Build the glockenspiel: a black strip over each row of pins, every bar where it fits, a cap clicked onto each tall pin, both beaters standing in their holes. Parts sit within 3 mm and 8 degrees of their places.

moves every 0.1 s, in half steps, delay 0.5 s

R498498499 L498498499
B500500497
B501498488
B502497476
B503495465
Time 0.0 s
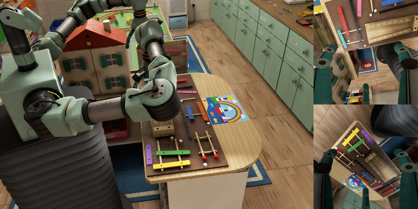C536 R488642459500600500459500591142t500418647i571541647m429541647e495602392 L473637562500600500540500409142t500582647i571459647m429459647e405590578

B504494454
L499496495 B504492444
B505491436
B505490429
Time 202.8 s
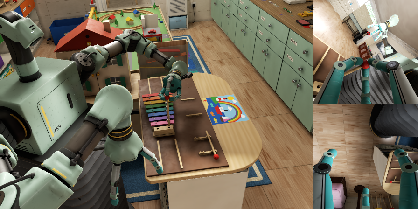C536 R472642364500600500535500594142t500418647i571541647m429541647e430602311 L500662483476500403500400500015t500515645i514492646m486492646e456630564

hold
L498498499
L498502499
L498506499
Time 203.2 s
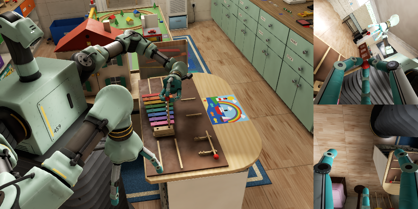C536 R472642364500600500535500594142t500418647i571541647m429541647e430602311 L500663483476500403500400500015t500515645i514492646m486492646e456630564

L498510499
L497512498
L497512498
L497512498
L497512498
L497512498499500497500
L497512498
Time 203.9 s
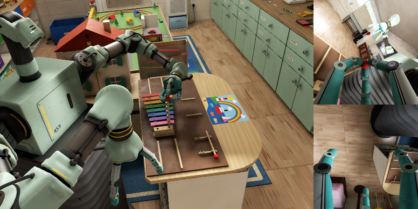C536 R472642364500600500535500594142t500418647i571541647m429541647e430602311 L500664483476500403500400500015t500515645i514492646m486492646e456631564

L497512498
L498512496499500497500
L498514496499500497500
hold
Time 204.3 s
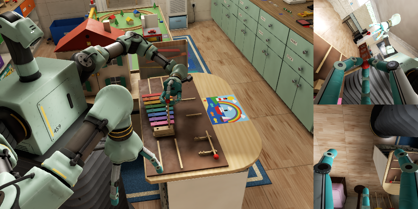C536 R472642364500600500535500594142t500418647i571541647m429541647e430602311 L500667483476500403500400500015t500515645i514492646m486492646e457632563

L498506499
hold
hold
L497498498
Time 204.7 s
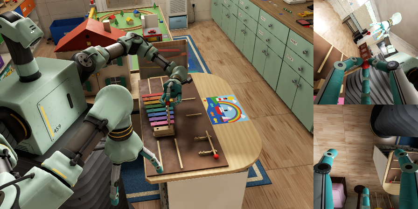C536 R472642364500600500535500594142t500418647i571541647m429541647e430602311 L500669482476500403498400500015t500515645i514492646m486492646e457633563

hold
hold
L497500498t500493497i490505495m510505495
L498502499t500499500i499500500m501500500
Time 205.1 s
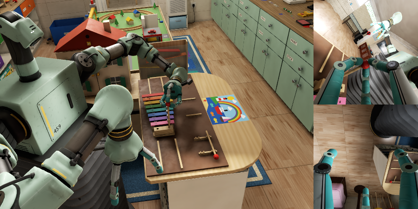C536 R472642364500600500535500594142t500418647i571541647m429541647e430602311 L500670482476500403498400500015t500515645i514492646m486492646e458634562

Lt500501500i501499500m499499500
Lt500503500i502499500m498499500
Lt500503499i503498499m497498499
Lt500505500i505497500m495497500
Lt500506500
Li504498501
Lm498499501
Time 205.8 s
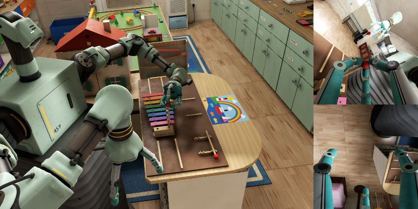C536 R472642364500600500535500594142t500418647i571541647m429541647e430602311 L500671482476500403498400501019t500517646i515491646m485492646e458634562

hold
hold
Lt500500501
hold
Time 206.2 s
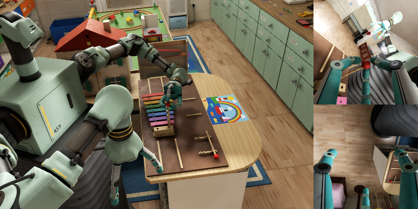C536 R472642364500600500535500594142t500418647i571541647m429541647e430602311 L500671482476500403498400500027t500521646i519489646m481489646e458634562

L498498503
L500496512
L502494524
L506492538
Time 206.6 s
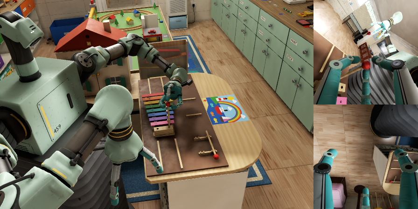C536 R472642364500600500535500594142t500418647i571541647m429541647e430602311 L500671482476500403498400500033t500525646i521488647m479488647e458634562

L508484546
L510472547
L513458533
L517442507
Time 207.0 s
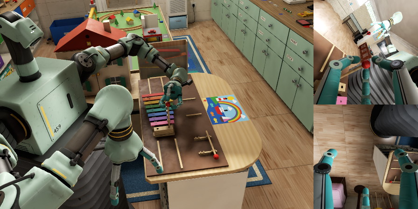C536 R472642364500600500535500594142t500418647i571541647m429541647e430602311 L500671483476500403498400500033t500525647i521488647m479488647e458634562

L533436471509498496500
L555440428526494494500
L579452395548490488500e544492475
L593464374567484488500
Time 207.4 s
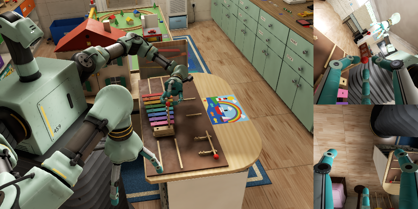C536 R472642364500600500535500594142t500418647i571541647m429541647e430602311 L502670489476500403498400500033t500525647i521488647m479488647e457633563

L601472364580480486500
L606478360585476484500
L609490359590474485500
L609508359591474486500
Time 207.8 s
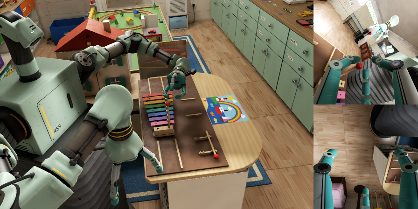C536 R472642364500600500535500594142t500418647i571541647m429541647e430602311 L507661487477505403496400496033t500525647i521488647m479488647e458631563

L601538369592474488500
Re502500501 L588572382593474491500e623444322
L569608404594476494500
L551634428594476497500
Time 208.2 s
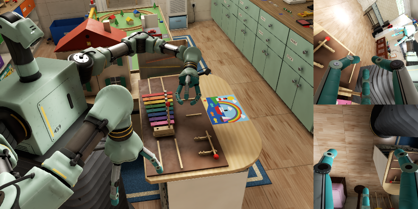C536 R472642364500600500535500594142t500418647i571541647m429541647e430603311 L522659468484542411493409458033t500525647i521488647m479488647e469630555

L534650448590478501500
L522656466582480501500
L511642481563486502500
L503618490541492501500
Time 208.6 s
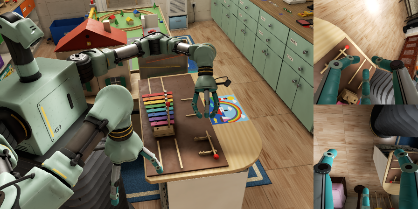C536 R472642364500600500535500594142t500418647i571541647m429541647e430602311 L538665448497579439496439421033t500525647i521488647m479488647e490623533

L498580499
L496546502509498501500
hold
hold
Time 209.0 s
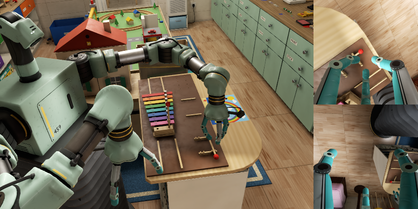C536 R472642364500600500535500594142t500418647i571541647m429541647e430602311 L546687439500598482507482402033t500525647i521488647m479488647e502620505

hold
hold
hold
hold
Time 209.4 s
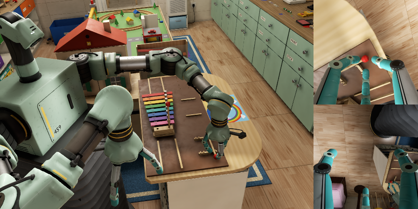C536 R472642364500600500535500594142t500418647i571541647m429541647e430602311 L547703438500600499511499401033t500525647i521488647m479488647e504626493

hold
hold
L496496502
hold
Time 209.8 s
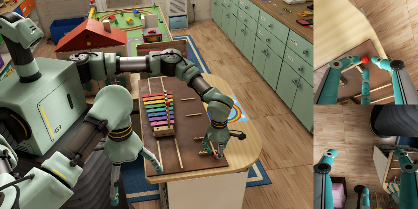C536 R472642364500600500535500594142t500418647i571541647m429541647e430602311 L546704438500600500511500401033t500525647i521488647m479488647e504626492

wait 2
L500508500
L500518500
L500526500
L498526499
L497518501
hold
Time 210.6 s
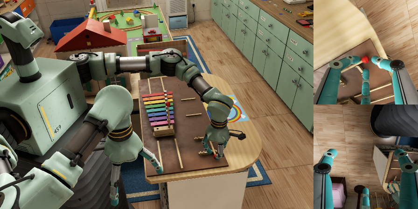C536 R472642364500600500535500594142t500418647i571541647m429541647e430602311 L546704439500600500511500401033t500525647i521488647m479488647e504626493

hold
hold
hold
Lt500494500i496502500m505502500
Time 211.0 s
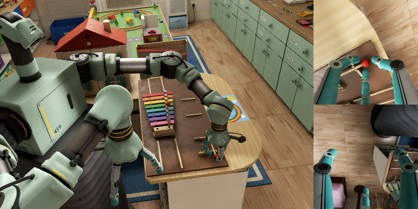C536 R472642364500600500535500594142t500418647i571541647m429541647e430602311 L547708438500600500511500401033t500525647i521488647m479488647e504628492

hold
Lt500494500i496502500m505503500
Lt500494500i496503500m505503500
Lt500494500i496503500m505503500
Lt500494500i496503500m505503500
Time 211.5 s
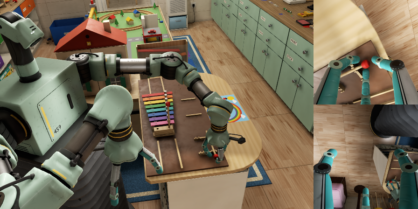C536 R472642364500600500535500594142t500418647i571541647m429541647e430602311 L547709438500600500511500401033t500525647i521488647m479488647e504629492

Lt500496498i496502498m505503497
Lt500491494i488507493m512507492
Lt500485491i481511488m519511487
Lt500484491i480511487m521512487
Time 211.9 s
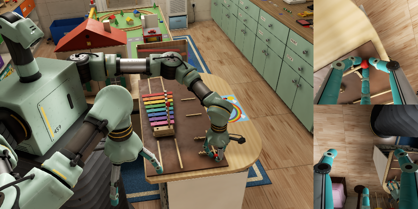C536 R472642364500600500535500594142t500418647i571541647m429541647e430602311 L547709438500600500511500401020t500517647i517490647m485491647e504629492

Li480511488
hold
hold
L497474501
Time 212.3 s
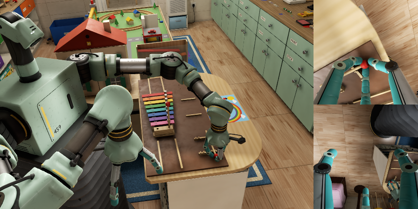C536 R472642364500600500535500594142t500418647i571541647m429541647e430602311 L547709438500600500511500401017t500515647i515491647m486492647e504629492

L497448501
L495406501
L492376502
L486350504494500499500
L482340508484502500500
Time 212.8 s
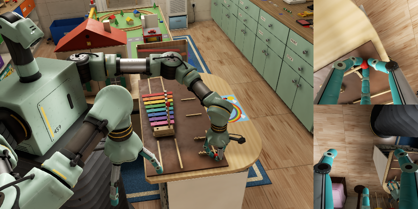C536 R472642364500600500535500594142t500418647i571541647m429541647e430602311 L547709438500600500511500401015t500514646i515492646m486492646e504629492

L473344515468504500500
L466354519450504499500
L451368525437506501500
L439382530431506500500
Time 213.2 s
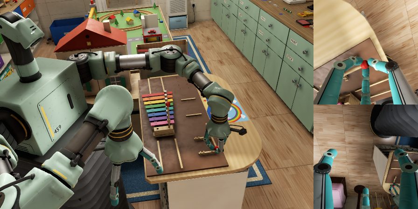C536 R472642364500600500535500594142t500418647i571541647m429541647e430602311 L546695439500600500511500401015t500514646i515492646m486492646e504623494

L418406538428506500500
L401434544427506499500
L387462552427506499500
L380482560427508499500
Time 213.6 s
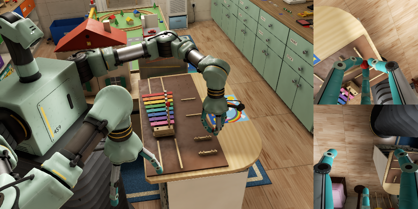C536 R472642364500600500535500594142t500418647i571541647m429541647e430602311 L543672440501598482509482402015t500514646i515492646m486492646e501611505

L379494569427508499500
L383500576427508499500
L391502581430506501500
L402502582433504501500
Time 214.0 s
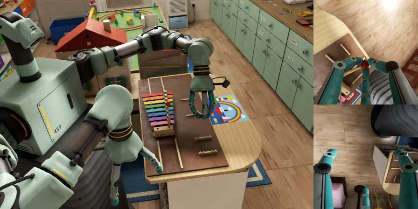C536 R472642364500600500535500594142t500418647i571541647m429541647e430602311 L530658444500585447506447416015t500514646i515492646m486492646e492615530

L413502584436504500500
L422504584437504501500
L427506587438502499500
L426512593441502498500
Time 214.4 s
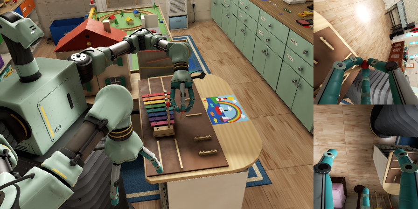C536 R472642364500600500535500594142t500418647i571541647m429541647e430602311 L512656454497558419502419442015t500514646i515492646m486492646e472625554

L430518589448500498500
L446528570464500498500
L464530546479500497500
L481524521
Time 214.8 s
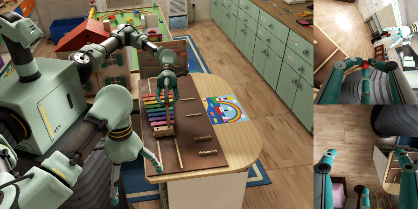C536 R472642364500600500535500594142t500418647i571541647m429541647e430602311 L498656467494528404501404472015t500514646i515492646m486492646e451623567

L491512508
Lt500485493i480510488m521510488
hold
hold
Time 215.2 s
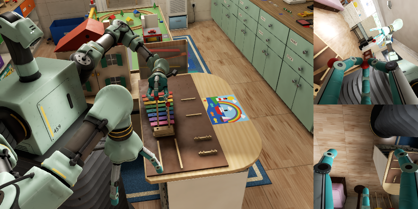C536 R472642364500600500535500594142t500418647i571541647m429541647e430602311 L488659480494503400501400497015t500514646i515492646m486492646e442619570

hold
hold
hold
L498498496
